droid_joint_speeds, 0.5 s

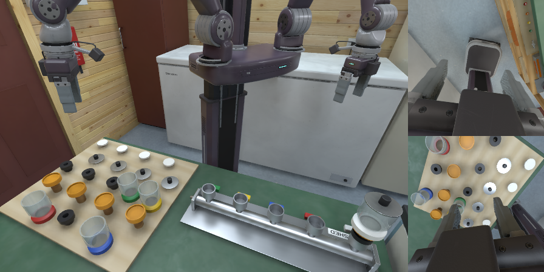R joints 84 27 26 75 -2 48 20, 104 -662 299, -2 -9 -100, -97 22 0, 59. L joints -9 16 24 111 0 29 9, 393 134 257, 0 0 -100, 0 -100 0, 94. Torso joints 825. Base. Camera 755 -601 537, -74 39 -54, 48 88 -2

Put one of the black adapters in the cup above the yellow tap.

[0.01, 0.01, 0.00, -0.01, 0.00, 0.00, -0.01, 0.37, -0.01, -0.01, 0.00, 0.01, 0.00, 0.00, 0.01, 0.00, 0.000, 0.062, 0.082, 0.089]
